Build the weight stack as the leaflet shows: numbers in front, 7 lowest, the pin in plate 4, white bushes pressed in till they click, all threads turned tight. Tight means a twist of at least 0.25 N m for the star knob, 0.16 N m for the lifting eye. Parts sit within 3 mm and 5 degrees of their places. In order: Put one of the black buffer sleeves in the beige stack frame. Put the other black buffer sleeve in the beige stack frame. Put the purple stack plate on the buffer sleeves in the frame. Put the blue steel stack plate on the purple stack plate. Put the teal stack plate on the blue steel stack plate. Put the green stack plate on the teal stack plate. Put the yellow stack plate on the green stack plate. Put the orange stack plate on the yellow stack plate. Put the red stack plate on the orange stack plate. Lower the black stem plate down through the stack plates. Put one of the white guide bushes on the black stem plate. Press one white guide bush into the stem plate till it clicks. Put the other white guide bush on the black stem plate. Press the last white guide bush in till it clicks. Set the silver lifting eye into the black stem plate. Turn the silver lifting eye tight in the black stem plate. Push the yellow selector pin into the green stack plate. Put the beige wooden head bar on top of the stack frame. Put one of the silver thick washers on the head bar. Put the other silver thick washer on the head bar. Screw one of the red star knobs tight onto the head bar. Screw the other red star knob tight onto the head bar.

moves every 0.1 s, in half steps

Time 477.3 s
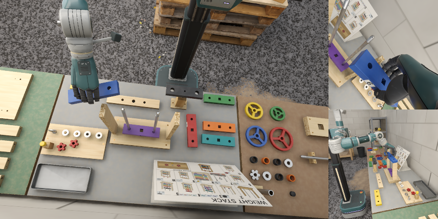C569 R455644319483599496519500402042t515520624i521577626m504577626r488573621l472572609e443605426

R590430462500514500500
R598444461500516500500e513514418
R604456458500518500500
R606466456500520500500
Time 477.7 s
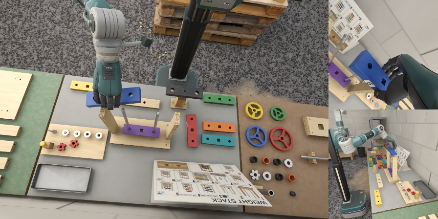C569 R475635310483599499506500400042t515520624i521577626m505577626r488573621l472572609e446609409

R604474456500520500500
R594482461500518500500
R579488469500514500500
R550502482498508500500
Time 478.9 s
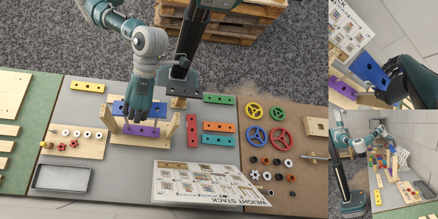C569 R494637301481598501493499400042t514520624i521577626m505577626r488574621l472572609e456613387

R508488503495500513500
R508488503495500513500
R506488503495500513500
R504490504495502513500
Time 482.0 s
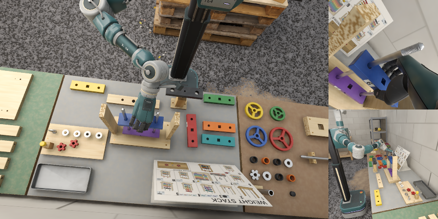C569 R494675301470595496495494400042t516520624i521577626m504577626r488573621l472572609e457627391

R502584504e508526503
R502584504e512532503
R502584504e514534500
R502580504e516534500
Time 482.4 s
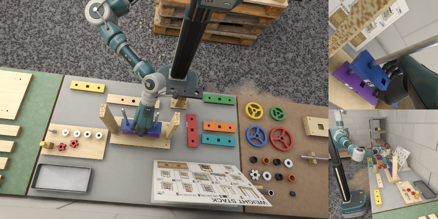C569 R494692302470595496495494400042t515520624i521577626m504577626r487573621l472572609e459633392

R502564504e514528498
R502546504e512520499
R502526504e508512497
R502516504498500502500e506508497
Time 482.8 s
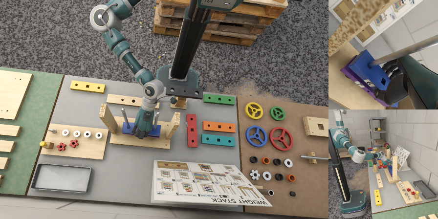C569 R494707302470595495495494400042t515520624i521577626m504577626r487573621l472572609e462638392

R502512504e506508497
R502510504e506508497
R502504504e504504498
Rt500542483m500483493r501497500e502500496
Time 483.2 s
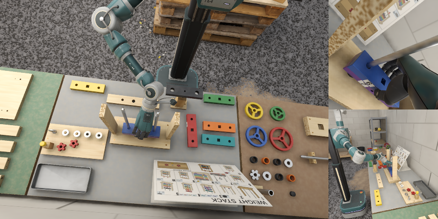C569 R494710302469595495496493400042t515520624i521577626m504577626r487573621l472572609e463640392

hold
hold
R502500504t499522495i499486498m500491498r501499500
Rt501500500i500499500m500500501r500499500
Rt500499500i500501500m500501500r500501500l500501500
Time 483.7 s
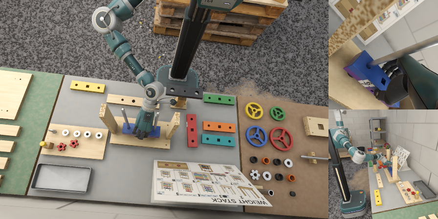C569 R494710302469595494495493400044t515519624i521578626m504578626r488573621l472572609e463640392

Rt500499500i500501500m500501500r500502500l500502500
Rt500499500i500502500m500502500r500503500l500503500
Rt500498500i500502500m500502500r500504500l500504500
Rt500490499i500507499m500508499r500510501l500510500
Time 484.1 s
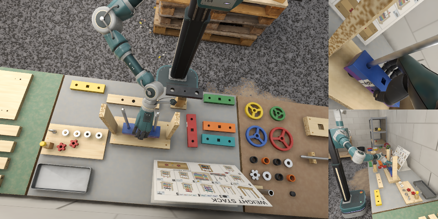C569 R494710302469595495495493400050t515516624i521581626m504581626r487577621l472576609e463640392

Rt500492500m500506499l501508500
Rt500496500i500503499m500502499r500505500
Ri500498500m500498500r500501500l500503500
R500488502i500496500m500497500
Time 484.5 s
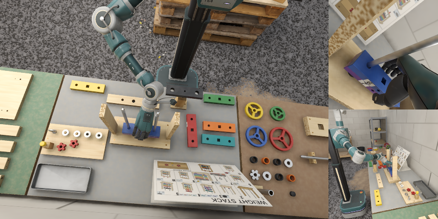C569 R494710302469595495495493400060t515510624i521586625m504585625r487584621l473584609e463640392

R500472504
R504456514t500501500
R506448534
R508440553
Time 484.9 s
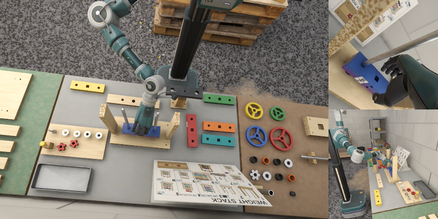C569 R495701306469595495495493400057t515511624i521583625m504583625r487584622l472586609e460637394

R514434571
R528434575502502500500t500499500i500501500e473468527
R550438569504502498500
R571444557
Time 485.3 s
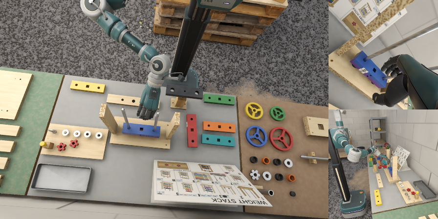C569 R502688321470595495495494400058t515510624i521583625m504583625r487584622l472585609e454631400

R586452547504502498500
R596462534504502496500
R605472523504502496500e548530438
R607488506504502496500e561532429
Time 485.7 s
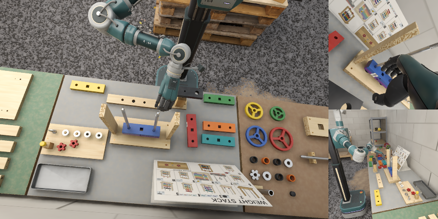C569 R522680327473596497493495400058t515510624i521583625m504583625r487584622l472585609e461635391

R605506488504502496500e573536428
R602524473502502496500e579540435
R596534461e580538443
R592540458502500496500e581532451
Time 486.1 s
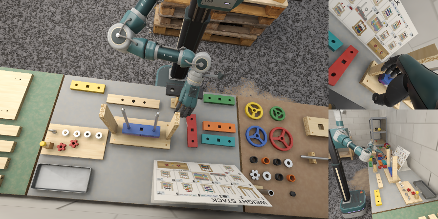C569 R541685321476597499492497400058t515510624i521583625m504583625r487584622l472585609e478644376

R589542454502502496500e582528457
R588542454e584524461
R588542456500500496500
R589542454500500496500
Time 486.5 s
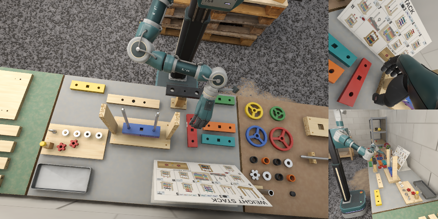C569 R559694311478598501491499400058t515510624i521583625m504583625r487584622l472586609e496649368

R589544454500502496500
R589544454500502496500
R587542454500500496500e594502480
R587542454500500496500e599496481
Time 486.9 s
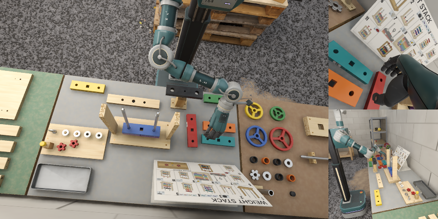C569 R580705300480598502490500401058t515510624i521583625m504583625r487584622l472586609e516652363

R587544452500502496500e602484481
R578548459500502496500e597480485
R559552467500500496500e584488497
R536554480
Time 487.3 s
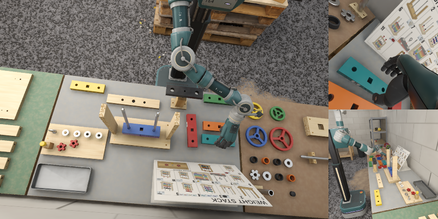C569 R594715292482598503489501401058t515510624i521583625m504583625r487584622l472586609e537648360

R515548492
R504532498
hold
hold
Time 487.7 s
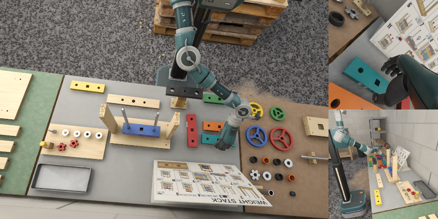C569 R596722291483598503489501401058t515510624i521583625m504583625r487584622l472586609e543650362

hold
hold
R500500502
R498500500
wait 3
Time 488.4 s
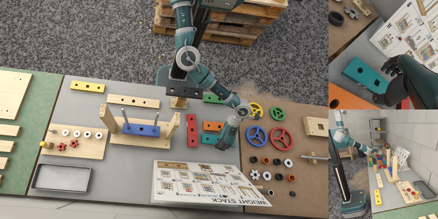C569 R596722291483599503489501401058t515510624i521583625m504583625r487584622l472586609e542650362

R500514500
R500528500498500500500
R500532502
R500528502
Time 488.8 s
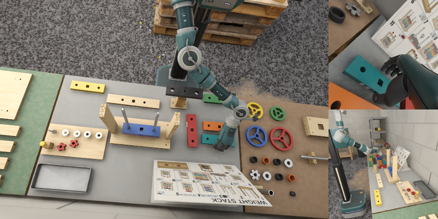C569 R595727291483598502489500401058t515510624i521583625m504583625r487584622l472586609e545651364

R500516502
hold
hold
Rt500503500i500497500m500497500r500497500l500497500
Rt500509500i500491500m500492500r500492500l500491500
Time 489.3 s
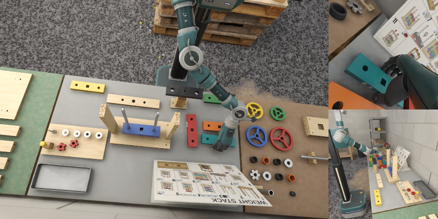C569 R596729291483599502489500401057t515510624i521583625m504583625r487583622l472585609e546652364

R500500502t500513500i500487500m500488500r500488500l500488500
Rt500512500i500488500m500488500r500488500l500489500
Rt500508499i499498500m500500499r500499500l500499500
Rt502526494i499491498m500497498r500497499
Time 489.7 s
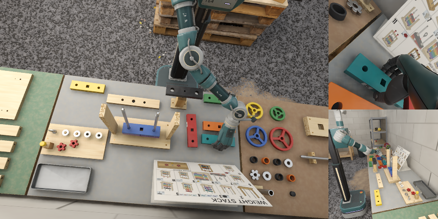C569 R596729290483599502489500401045t515514625i521575626m504575626r487575622l472572609e546651364

Rt504542486i499483495m500493497r501496499
Rt505543484i500479494m500490497r501493499
Rt505544483i499475493m500486496l500499500
Rm500485496l500496500
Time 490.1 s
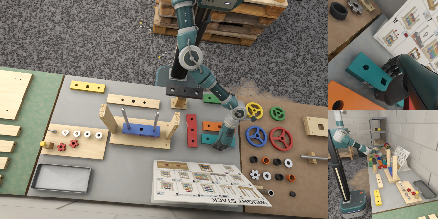C569 R596729291483598502489500401042t515518624i521576625m504576625r488576622l472575609e546652364

Rr500493498
hold
hold
R498478502
R498458504
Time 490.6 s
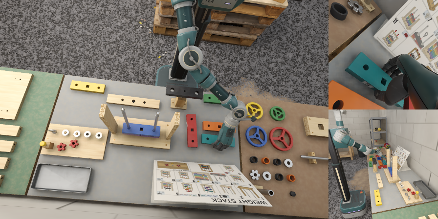C569 R595729291483598502489501401042t516519624i520576625m503576625r487576621l472572609e545652364

R494438505498500500500
R489418511i501473493m501486496e451482479
R470408521e429478476
R453404527e413472475
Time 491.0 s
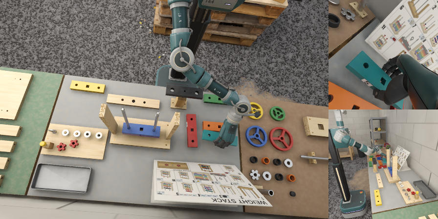C569 R592715293483599501489499401042t518519624i521577626m504576625r487575621l472572609e534649361

R439406533t500542484e407468480
R435404533e408460484
R435402535e414460489
R437402535t499543483e419462495
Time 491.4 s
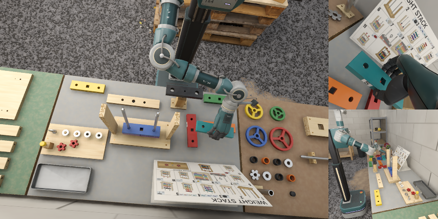C569 R581699299483599501489499401042t518519624i521577626m504576625r487575621l472572609e514643358

R437402535e424464500
R437402535e428462504
R437402535e430460506
R437402535e434458507
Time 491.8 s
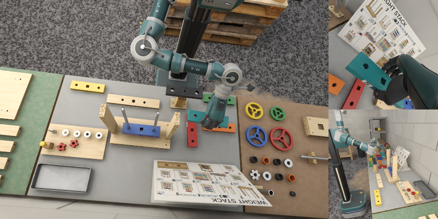C569 R565678307483599501489499401042t517519624i521576626m504576626r487576621l472572609e498636359

R437402533e437458511
R437402531e439454513
R435404527t499542483m501485495r501494499e437454517
R428406524e438456523
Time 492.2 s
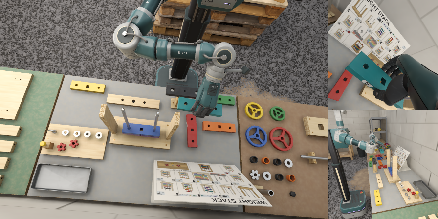C569 R551659313483599501489499401042t516519624i521576626m504576626r487576621l472572609e485627362

R421412515500498500500e431456534
R414420503e432458540
R409430492e433462546
R406440484e437464549
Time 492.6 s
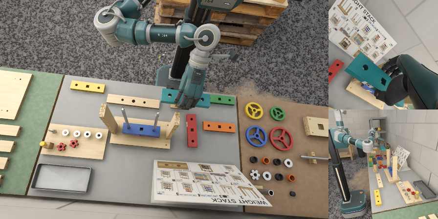C569 R533644315484599501490499400042t514519624i522576626m504576626r488576622l472572609e471619370

R403450475500498500500e443470553
R402458469e448478554
R399464463e457482549
R403466462t502543484
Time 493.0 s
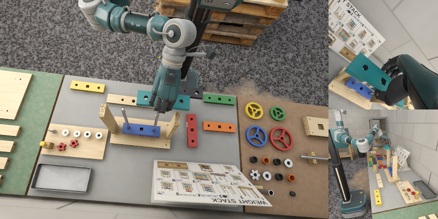C569 R511637308484599501492500400042t514519624i522576626m504576626r488577622l472572609e460614381

R412470465498498502500
R428478472
R456496483
R481512494
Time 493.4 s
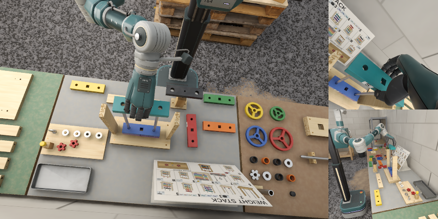C569 R496634302484599501492500400042t514519624i522576626m504576626r488577622l472572609e456613387

R498510500
Rt503543484
hold
hold
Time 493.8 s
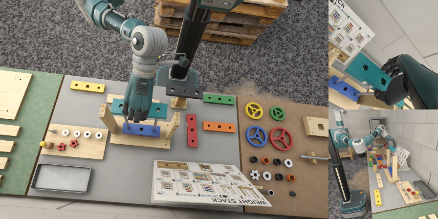C569 R494637301483599501493499400042t515518624i522576626m504576626r488576622l472572609e456614388

hold
hold
R504490504
R506490503
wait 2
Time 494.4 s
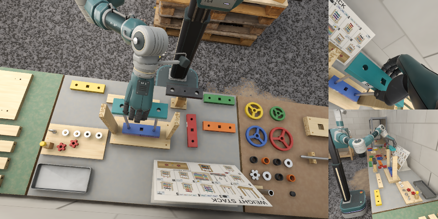C569 R495637301483599501492499400042t515518624i522576626m504576626r488576622l472572609e456614387

Rt504543484r500494499
hold
R502494504498500500500
R502500502496502498500
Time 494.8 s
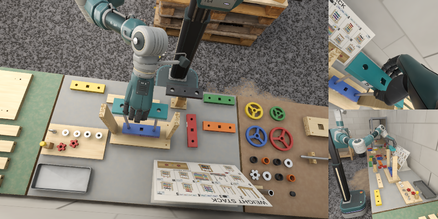C569 R495638301484599500492499400042t516518624i522576626m504576626r488576622l472572609e456614388

R502508502496504498500
R502514502
R504524504498500500500
R504536504
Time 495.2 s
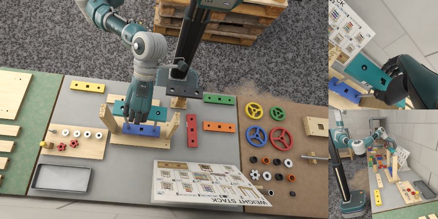C569 R494644301484599498491496400042t515518624i522576626m504576626r488576622l472572609e455616389

R502554504
R502574504
R502588504
R502592504
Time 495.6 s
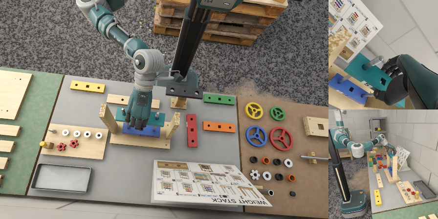C569 R494659301484599498491497400042t515518624i522576626m504576626r488576622l472572609e455622392

R504592504
R504594504
R502594504
R502594504e511534505
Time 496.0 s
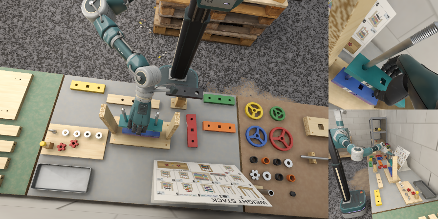C569 R494683301484599498492497400042t515518624i522576626m505576626r488576622l472572609e456630394

R502588504e512532503
R502582504e514530500
R504566504e514526498
R504544504e512520497
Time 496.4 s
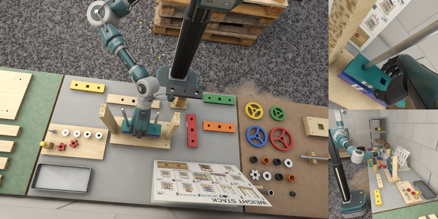C569 R494700301484599498492497400042t515518624i522576626m505576626r488576622l472572609e459637395

R502524502e508512497
R502514502e506508497
R502506502e504504498
Re502502498
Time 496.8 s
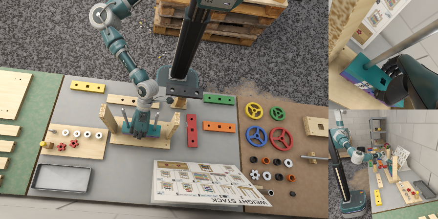C569 R494705301484599498491496400042t515518624i522576626m505576626r488576622l472572609e460639395

hold
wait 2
R502498504t502523495i499487498m500492498r500497500
Rt500501500i500499500m500499500r500499500
Rt500499500i500501500m500501500r500501500l500501500
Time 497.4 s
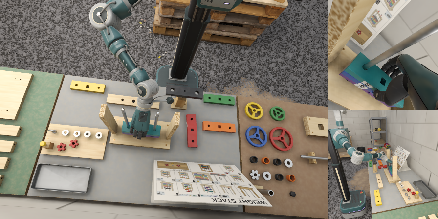C569 R494705301484599497491496400045t515517624i522577626m505577626r488577622l472572609e460640395

Rt500499500i500501500m500501500r500502500l500502500
Rt500499500i500502500m500502500r500503500l500503500
Rt500498500i500502500m500503500r500503500l500504500
R502500502t500491499i500508499m500508499r500508500l500510500
Rt500494500i499507500m500506500r500505500l501508500
